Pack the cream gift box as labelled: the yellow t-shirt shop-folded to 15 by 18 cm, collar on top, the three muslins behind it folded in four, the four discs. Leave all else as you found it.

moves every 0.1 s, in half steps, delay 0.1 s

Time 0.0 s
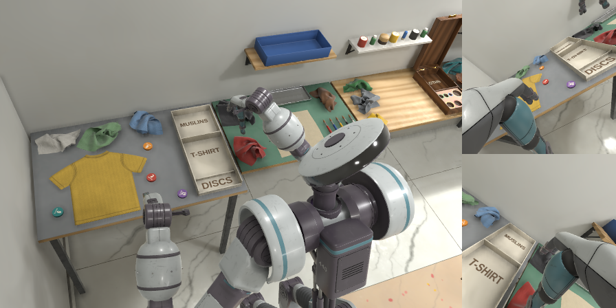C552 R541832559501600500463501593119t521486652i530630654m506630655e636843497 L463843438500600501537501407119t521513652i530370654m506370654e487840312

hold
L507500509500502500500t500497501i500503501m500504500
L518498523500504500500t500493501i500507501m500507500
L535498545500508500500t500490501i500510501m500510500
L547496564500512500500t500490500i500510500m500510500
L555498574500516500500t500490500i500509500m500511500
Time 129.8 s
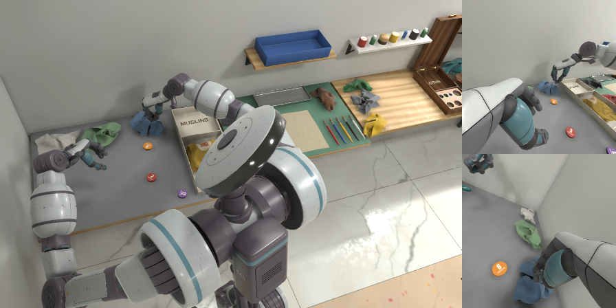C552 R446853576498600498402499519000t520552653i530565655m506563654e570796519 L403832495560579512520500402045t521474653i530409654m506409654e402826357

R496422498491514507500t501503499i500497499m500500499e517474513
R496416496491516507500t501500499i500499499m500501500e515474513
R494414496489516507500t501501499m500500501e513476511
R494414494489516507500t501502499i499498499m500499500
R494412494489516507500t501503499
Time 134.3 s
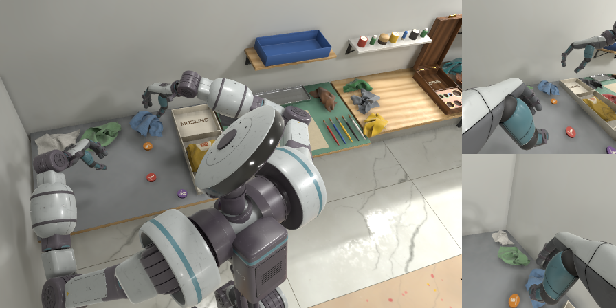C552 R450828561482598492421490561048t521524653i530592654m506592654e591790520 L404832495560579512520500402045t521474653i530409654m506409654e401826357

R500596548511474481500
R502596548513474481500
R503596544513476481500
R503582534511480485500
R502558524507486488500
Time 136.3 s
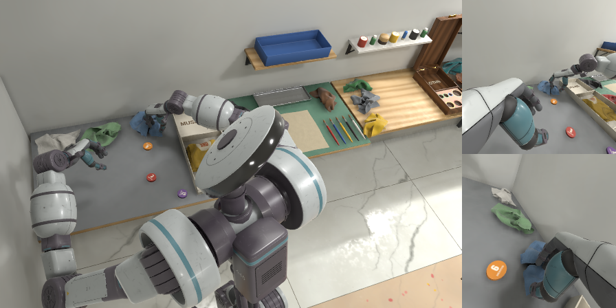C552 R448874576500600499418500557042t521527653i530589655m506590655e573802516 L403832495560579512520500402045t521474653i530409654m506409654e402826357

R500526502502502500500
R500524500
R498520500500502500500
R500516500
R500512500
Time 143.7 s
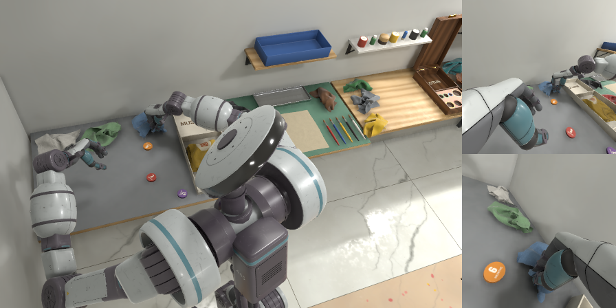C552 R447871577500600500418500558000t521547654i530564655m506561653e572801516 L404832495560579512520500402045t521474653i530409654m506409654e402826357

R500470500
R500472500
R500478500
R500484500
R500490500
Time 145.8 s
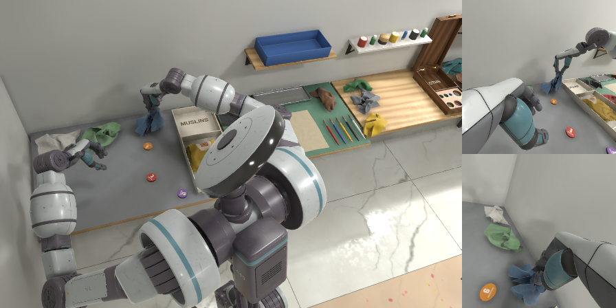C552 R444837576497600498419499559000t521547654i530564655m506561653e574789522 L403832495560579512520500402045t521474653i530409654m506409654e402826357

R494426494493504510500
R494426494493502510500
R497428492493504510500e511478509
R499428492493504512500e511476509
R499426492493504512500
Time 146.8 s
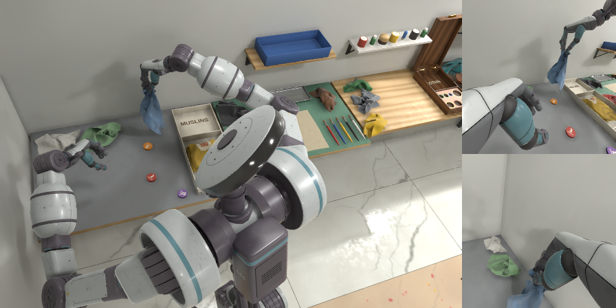C552 R442800571477597488426491566000t521547654i530564655m506561653e579780525 L403832495560579512520500402045t521474653i530409654m506409654e402826357

R508430475491510515500e522486504
R508444473491508513500
R506458470491508513500
R505474464493510514500
R505482462493512512500
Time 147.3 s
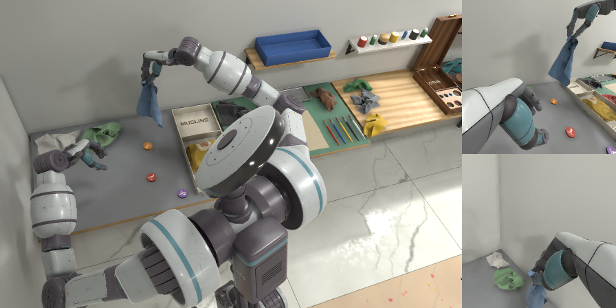C552 R443785564464592483433487573000t521547654i530564655m506561653e585779525 L403832495560579512520500402045t521474653i530409654m506409654e402826357

R507488458495512510500
R507488456495512510500
R508492450495512510500
R506492446495512508500
R506494442495510508500
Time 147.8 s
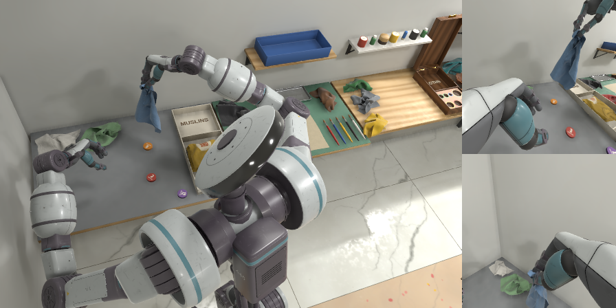C552 R444782553454588484443484581000t521547654i530564655m506561653e590783523 L403832495560579512520500402045t521474653i530409654m506409654e402826357

R507494438495510510500
R507496434495512510500
R507496432495512510500e513516489
R507498428495512508500
R507500428495510508500
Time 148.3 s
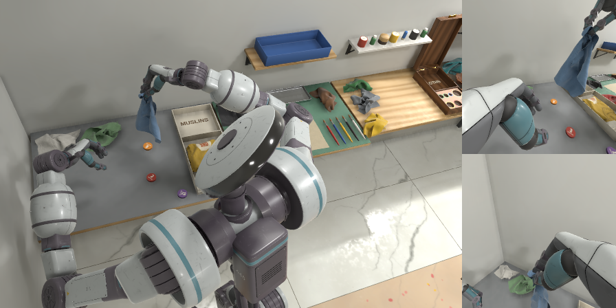C552 R446780537446583487453483587000t521547654i529564655m506561653e594788520 L403832495560579512520500402045t521474653i530409654m506409654e402826357

R507502438495508508500
R503502454498506506500
R502500476
R501500490
hold
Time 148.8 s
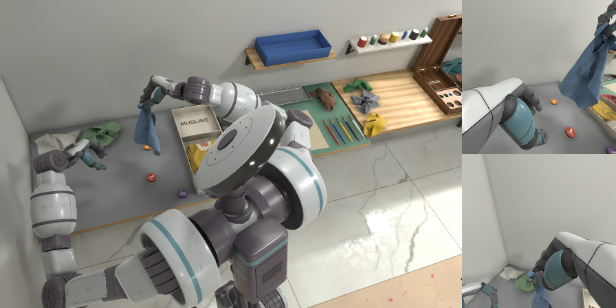C552 R447780525441580489459483590000t521547654i529564655m506561653e594792518 L404832495560579512520500402045t521474653i530409654m506409654e402826357

hold
hold
hold
hold
hold
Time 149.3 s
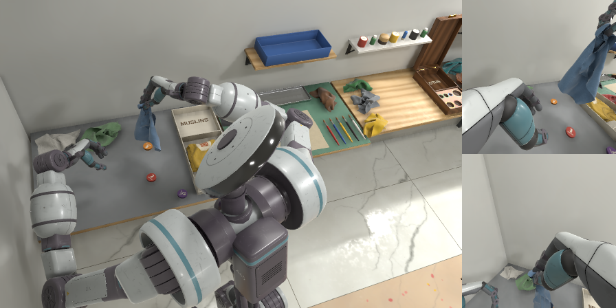C552 R447780525441580488459483589000t521547654i529564655m506561653e594792518 L403832495560579512520500402045t521474653i530409654m506409654e402826357

hold
hold
hold
R500500500500502500500
hold
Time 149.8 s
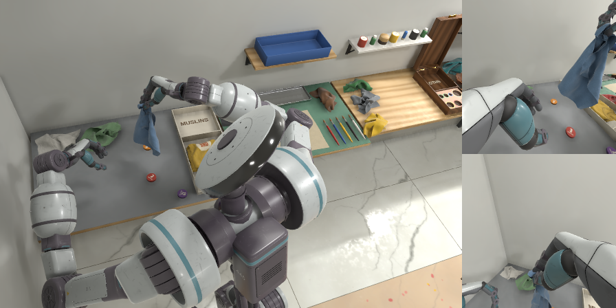C552 R447780525441580488459483589000t521547654i529564655m506561653e594792518 L403832495560579512520500402045t521474653i530409654m506409654e402826357

hold
hold
hold
hold
hold
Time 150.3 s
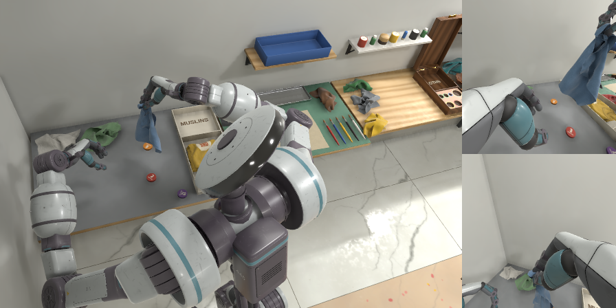C552 R447780525441580489459483590000t521547654i529564655m506561653e594792518 L403832495560579512520500402045t521474653i530409654m506409654e402826357

hold
hold
hold
hold
hold
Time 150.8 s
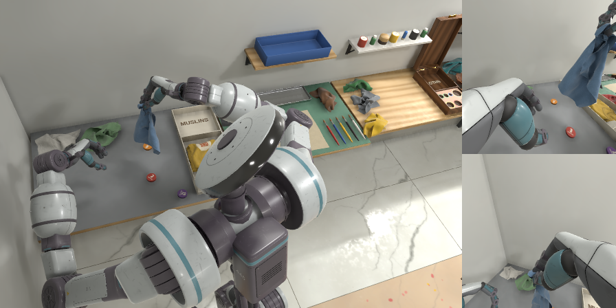C552 R447780525441580489459483590000t521547654i529564655m506561653e594792518 L403832495560579512520500402045t521474653i530409654m506409654e402826357

hold
hold
hold
hold
hold
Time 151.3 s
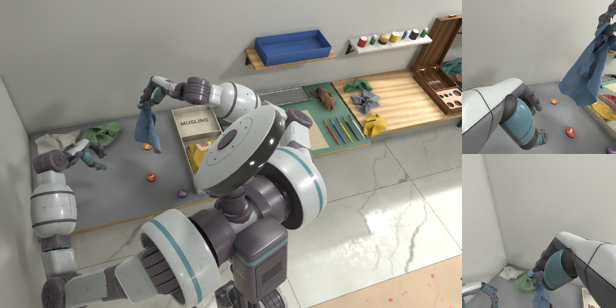C552 R447780525441580489459483590000t521547654i529564655m506561653e594792518 L403832495560579512520500402045t521474653i530409654m506409654e402826357

hold
L500496502t500499500i500499500
L499478512500500496500t500496500i500503500m500504500
L500454524501500492500i500504500m500505500
L503430538503502488500
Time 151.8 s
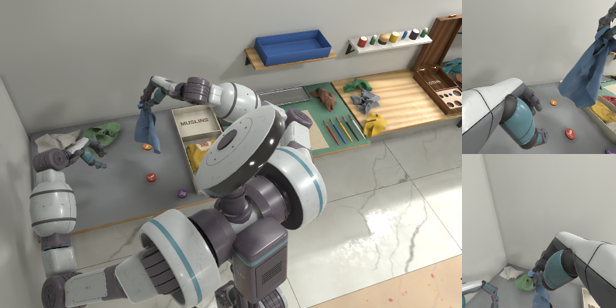C552 R447780525441580489459483590000t521547654i529564655m506561653e594792518 L404828497562577513520500402039t521471653i530412654m506412654e401825360

L505416546503502484500t500498500i500501500m501500500
L510416551503502482500t501493499i500503500m500501500
L514424549503502482500t500501500i500499500m500499500
L521436544503502482500t500497500i500502500m500502500
L523444540503500482500t499503500i500500501m500500501
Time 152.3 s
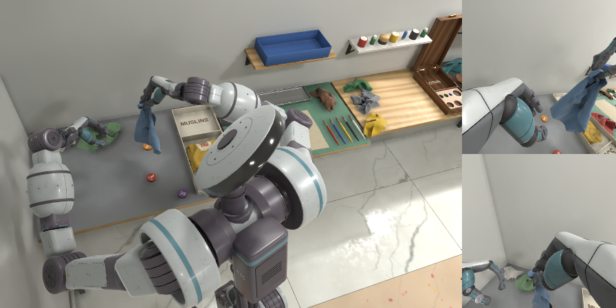C552 R447780525441580489459483590000t521547654i529564655m506561653e594792518 L408807509574566513518500402034t522468653i530414654m506414654e400820376

L527456536503500480500t500502500m500501500
L530466532503500480500m500499500
L534474531503502480500
L536480527503502482500i500500499
L540490525503500482500
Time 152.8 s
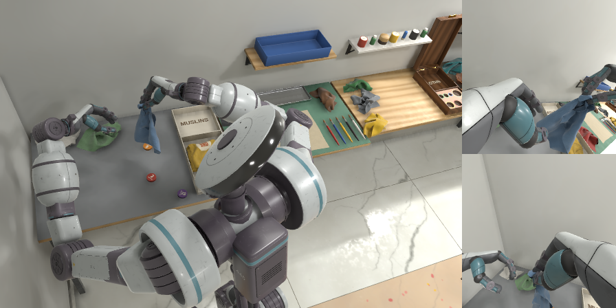C552 R447780525441580489459483590000t521547654i529564655m506561653e594792518 L415799517583554514516499401036t522470653i530414655m506413655e404821385

L543498521503500484500
L551510518503500490500
L555520512
L552528508
L538524505
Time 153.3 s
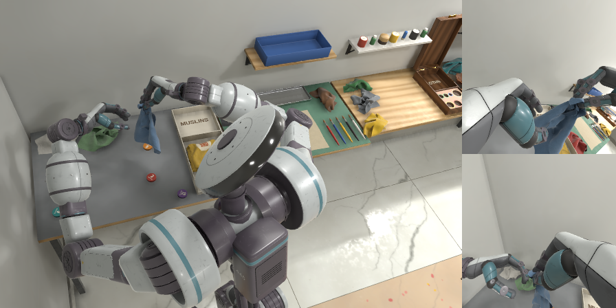C552 R447780525441580489459483590000t521547654i529564655m506561653e594792518 L428802521587547514517500401036t522470653i530414654m506413655e410826387

L520514501
hold
L500500500
hold
hold
L504502498
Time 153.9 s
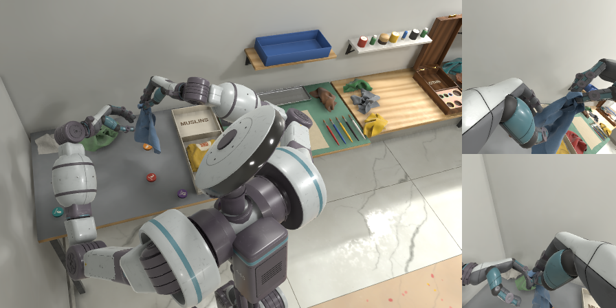C552 R447780525441580489459483590000t521547654i529564655m506561653e594792518 L430804521587547515517500401036t522470653i530414654m506413655e412828386

L510506495
L519510491
L523510490
L525512494
L524514496
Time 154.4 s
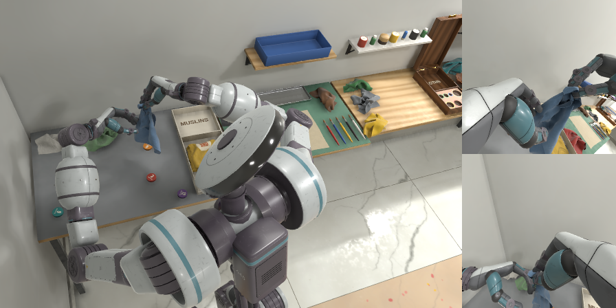C552 R447780525441580489459483590000t521547654i529564655m506561653e594792518 L435806519587547515517500401036t522470653i530414654m506413655e414830384

L526512500
L524512502
L520512503
L514510503
L508504503
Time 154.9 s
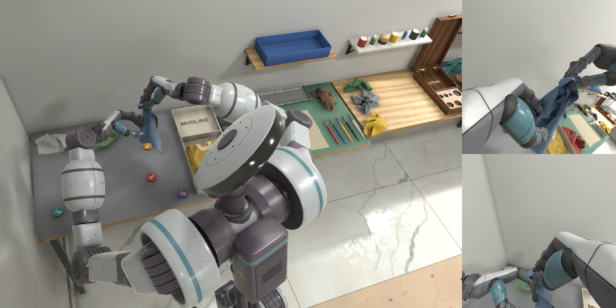C552 R447780525441580489459483590000t521547654i529564655m506561653e594792518 L440809520587547515517500401036t522470653i530414654m506413655e416832384

hold
hold
hold
hold
hold
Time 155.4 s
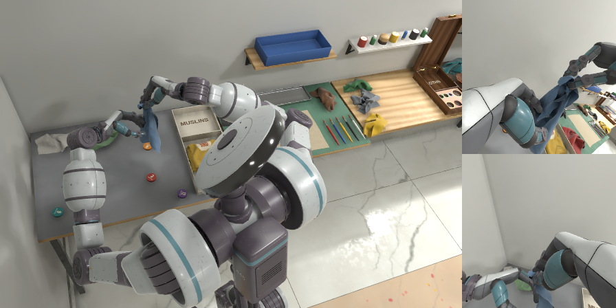C552 R447780525441580489459483590000t521547654i529564655m506561653e594792518 L440809520587547515517500401036t522470653i530414654m506413655e416832384

hold
hold
hold
hold
hold
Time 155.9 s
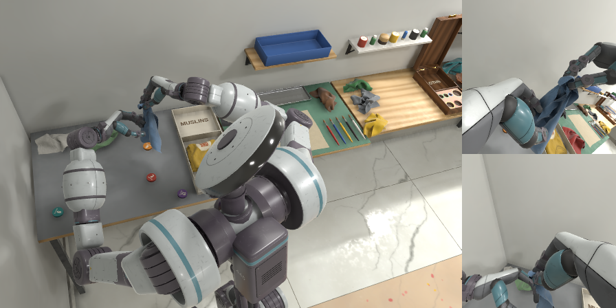C552 R447780525441580489459483590000t521547654i529564655m506561653e594792518 L440809520587547515517500401036t522470653i530414654m506413655e416832384

hold
hold
L500500502m500501500
L500500504t500497501i500503501m500505500
L500500506t500496501
Lt500496500i500505500m500505500
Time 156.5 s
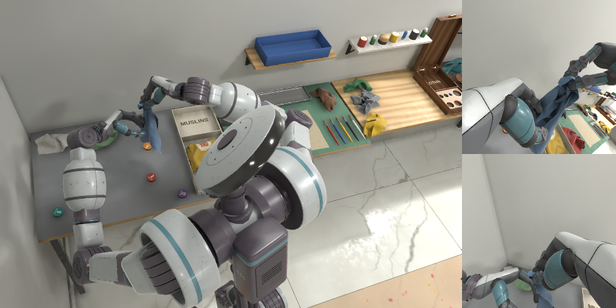C552 R447780525441580489459483590000t521547654i529564655m506561653e594792518 L440809521587547515517500401030t522467654i530416655m506418655e416832384

L500500504t500494500i500507500m500505500
L500500504i500507500m500505500
L500500506t500495500i500506500m500505500
Lt500495500i500507500m500505500
L500500504t500495500i500507500m500505500
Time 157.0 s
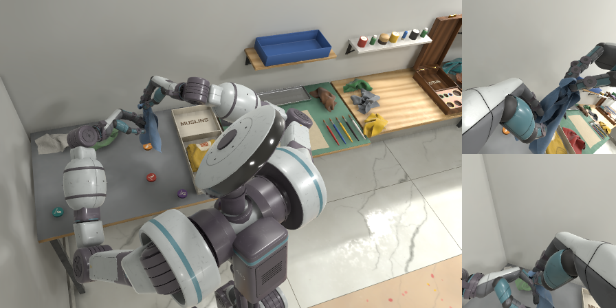C552 R447780525441580489459483590000t521547654i529564655m506561653e594792518 L440809522587547515517500401015t522461654i530426655m506425655e417832385

L500500504t499495500i500507500m500506500
L498500506t499495500i500507500m500506500
Lt500495500i500507500m500506500
L500500502t500494500i500508499m500506500
Lt500494500m500506500
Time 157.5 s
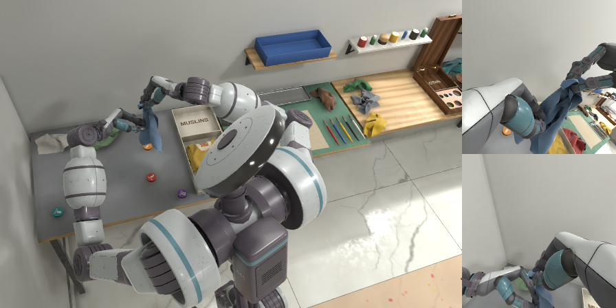C552 R447780525441580489459483590000t521547654i529564655m506561653e594792518 L440809522587547515517500401000t521453654i530436655m506434655e417831386

Lt500494500m500506500
Lt500492499
Lt501492498i500504499m500502499
Lt502482494i499511496m500504497
Lt503472488i499518492m501508495
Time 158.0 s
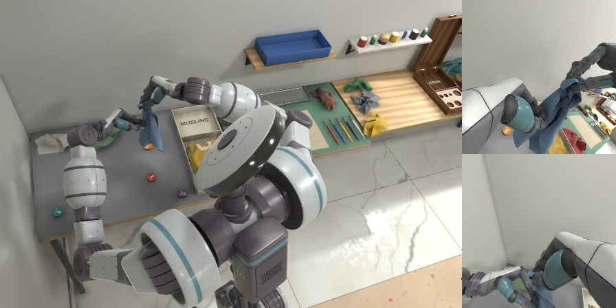C552 R447780525441580489459483590000t521547654i529564655m506561653e594792518 L440809522587547515517500401000t521450654i530437655m506439654e417831386

Lt504466484i498523489m501510494
Lm501509495
Lt504469486i495521490
Lt505470486
hold
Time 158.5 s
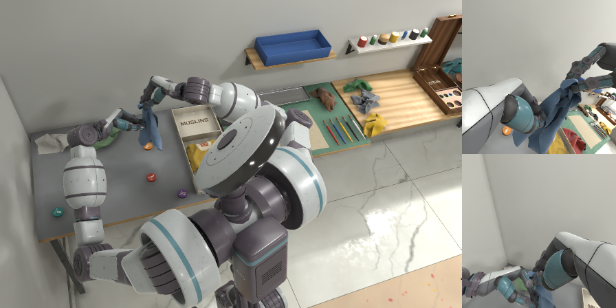C552 R447780525441580489459483590000t521547654i529564655m506561653e594792518 L440809522587547515517500401000t520446653i530437655m507440654e417831386

Li498523489
hold
hold
hold
hold
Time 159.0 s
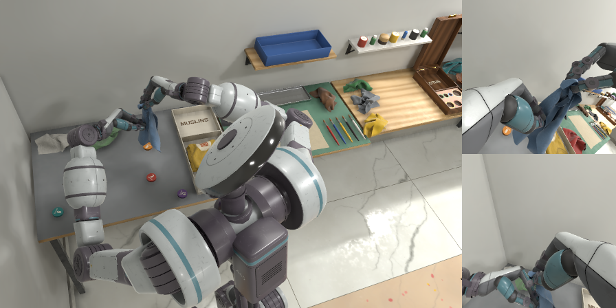C552 R447780525441580489459483590000t521547654i529564655m506561653e594792518 L440809522587547515517500401000t520446653i530438655m507440654e417831386

hold
hold
hold
hold
hold
hold
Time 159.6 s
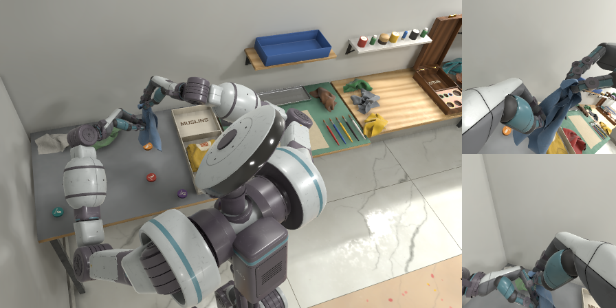C552 R447780525441580489459483590000t521547654i529564655m506561653e594792518 L440809522587547515517500401000t520446653i530438655m507440654e417831386

L484496499t505471486i498522490m500508495
L468494496t504485493i499510495m500498498
L449494490t502509499i500489500m499479503
L441498486t503519501i501476500m499477501
L443500484500498498500t502525502i500478500m500483501
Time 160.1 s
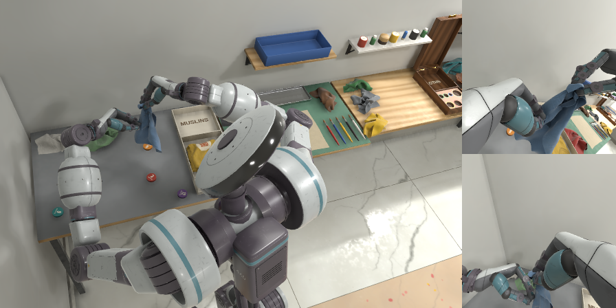C552 R447780525441580489459483590000t521547654i529564655m506561653e594792518 L431808521587547515517500401008t521453652i531427655m505423655e413829385

L455508483500496496500t500519501i499484500m500489499
L463522479500494496500i499494500
L468534476502492496500
L472548474502492496500
L476562472500492494500
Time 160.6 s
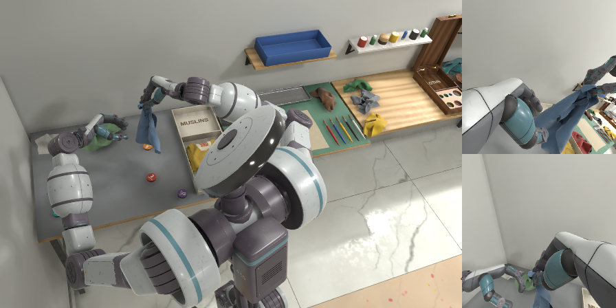C552 R447780525441580489459483590000t521547654i529564655m506561653e594792518 L422814516587544520522500402040t521472653i530412655m505412654e413832378

L482572471500492494500
L490580469500492496500
L496574474500492498500
R500500500 L499556480500494498500
L501532488
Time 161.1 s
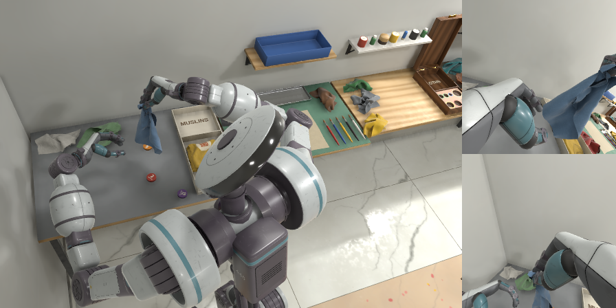C552 R447780525441580489459483590000t521547654i529564655m506561653e594792518 L419832509587541526529500404040t521472653i530412655m505412654e419839368

L502514496
hold
hold
hold
hold
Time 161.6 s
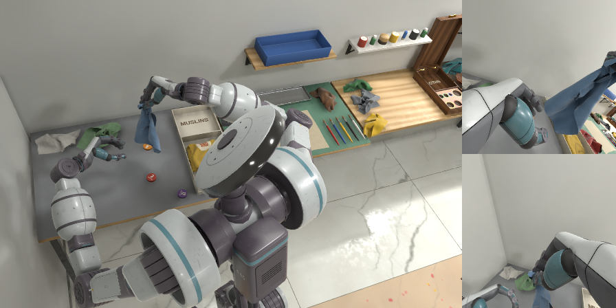C552 R447780525441580489459483590000t521547654i529564655m506561653e594792518 L419833509587541526529500404040t521472653i530412655m505412654e420839367

hold
hold
hold
hold
hold
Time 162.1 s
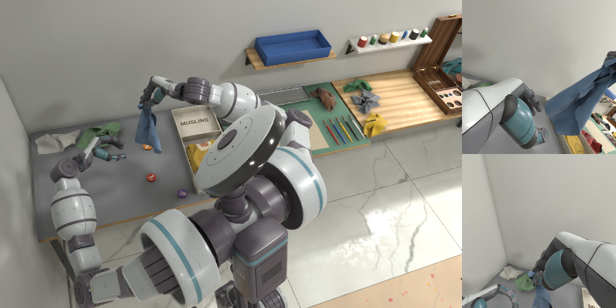C552 R447780525441580489459483590000t521547654i529564655m506561653e594792518 L419833509587541526528500404040t521472653i530412655m505412654e420839367

hold
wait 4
R500500500500498500500
R500498500502494500500 L498500500502500498500
R500494502504490500500 L496500500502502496500
R498490502508486501500 L494502500500502494500
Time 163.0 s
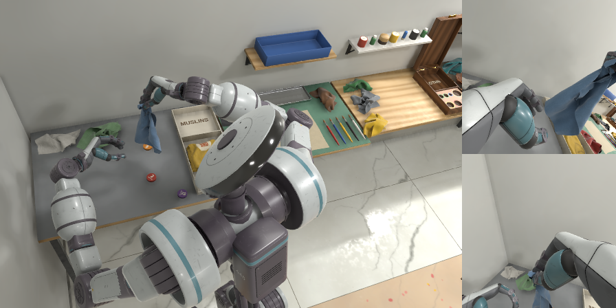C552 R447779525442580488456482588000t521547654i529564655m506561653e594791518 L419833509588540526528500404040t521472653i530412655m505412654e420840367

R498488502510480499500 L492502501500502494500
R498488504510476499500 L492502499503502492500
R498486504510476501500 L492502499503502492500
R496486502510476501500 L492502501503502492500
R498486502510476501500 L492502501501502492500
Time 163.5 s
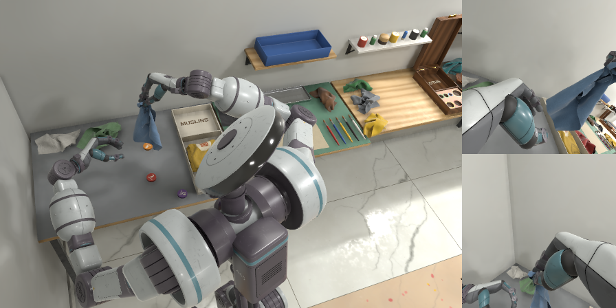C552 R446776525445582483438474574000t521547654i530564655m506561653e597787519 L417833509591533525526500403040t521472653i530412655m505412654e421840369

R498488504510476499500e511474509 L492502501501504492500
R498488502510476499500 L492502499503504492500
R496486502512478501500 L492502501503502492500
R496486502510478501500 L492502499501502492500
R498486502510476501500 L492502499501502492500
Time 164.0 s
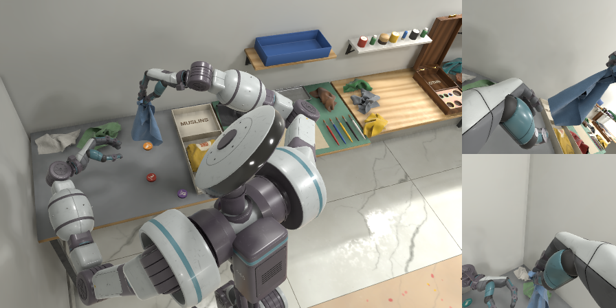C552 R445773525449584480425468558000t521547654i530564655m506561653e599782521 L415833509594526522524499403040t521472653i530412655m505412654e421840371

R498486502510476499500 L492502499503502492500
R498488502510476499500 L492504501502502494500
R496486502510476501500 L492502501503502492500
R496486502512476501500 L492500501501502492500
R496488502512476501500 L494504500501502492500
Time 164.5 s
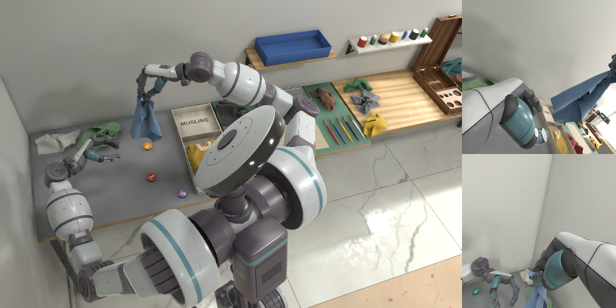C552 R445770526454586479415464537000t521548654i530564655m506561653e597778523 L413834509596520521522499402040t521472653i530412655m505412654e422839374

R496486502510476499500 L492502499503504492500
R498486502510476499500 L492504499503504492500
R496488502510476499500 L490502501501502492500
R496488502510478499500 L492502501500502494500
R496486500510478499500 L492502499502502494500
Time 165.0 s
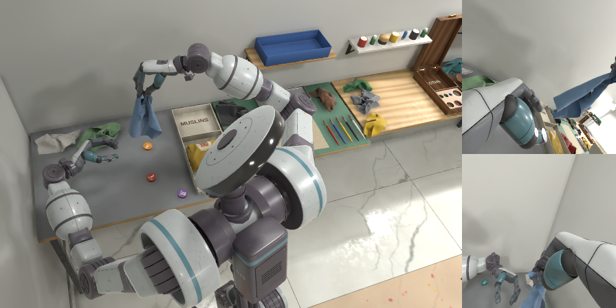C552 R444767526459589478409462516000t520548654i530564655m506562653e593776525 L411834509597513519519499402040t521472653i530412655m505412654e422839376

R498486500510476501500 L492502499503502492500
R498488502510476501500 L492502499503502492500
R496488502510476499500 L494502502501502492500
R496488502510476499500 L494502502501502492500
R496488500510476499500 L492504499501502492500
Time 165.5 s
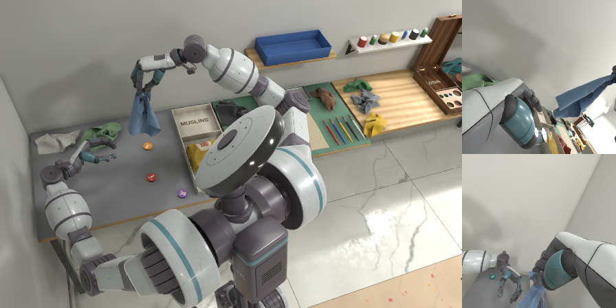C552 R444764526464591478408462493000t520548654i530564655m506562653e586775526 L409834509598506518518500402040t521472653i530412655m505412654e423838379

R496490500508482499500 L492502499502502494500
R498490500508486499500t505534485e483488507 L494500500502502496500
Re494490504
hold
hold
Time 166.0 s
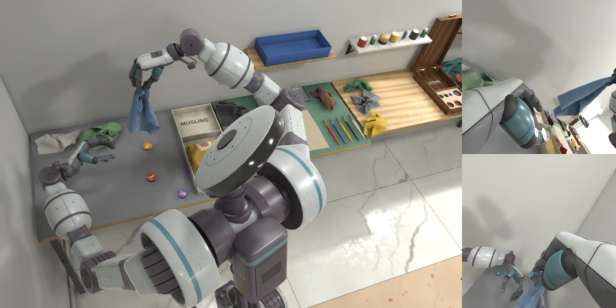C552 R443762526467592479409463483000t520548654i530564655m506562653e583774527 L408834509599504517517500401040t521472653i530412655m505412654e423838380

hold
hold
hold
hold
hold
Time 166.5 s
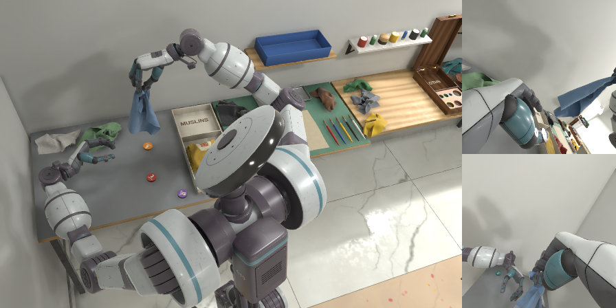C552 R443762526467592479409463484000t520548654i530564655m506562653e583774527 L408834509599504517517500401040t521472653i530412655m505412654e423838380

hold
hold
hold
hold
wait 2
L502502502500500498500
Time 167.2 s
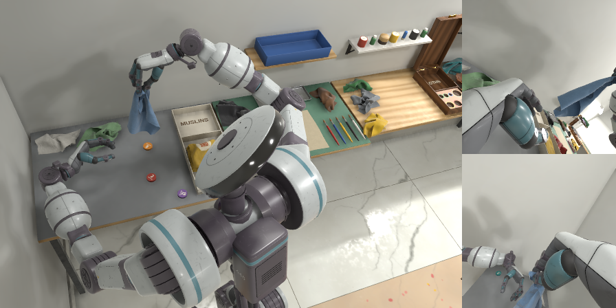C552 R443762526467592479409463484000t520548654i530564655m506562653e583774527 L408834509599504517517500401040t521472653i530412655m505412654e423838380

L509504511500500494500t500501500i500499500m500499500
L520506522501500488500
L536510535503498482500
R500500502 L547512546506498476500
L552516550506498474500
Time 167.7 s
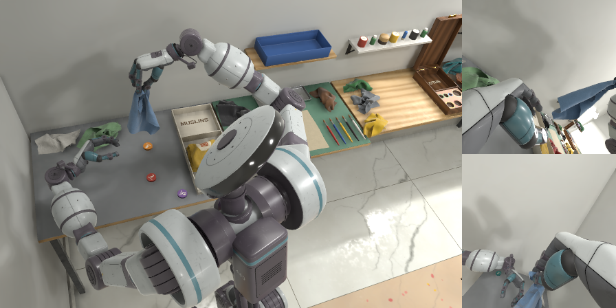C552 R443762526467592479409463484000t520548654i530564655m506562653e583774527 L414836515598492517517500402041t521473653i530411655m505411654e429839386

L554514550504498472500
L552514550504496472500
L553514548504496474500
L543512541504496478500
L532510530503498484500
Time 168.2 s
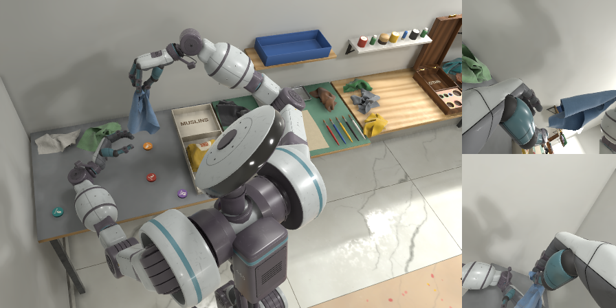C552 R443762526467592479409463484000t520548654i530564655m506562653e583774527 L427838527593470519520500402042t521473653i530411655m505411654e442841397

L515506515
L506500504500500498500
hold
hold
hold
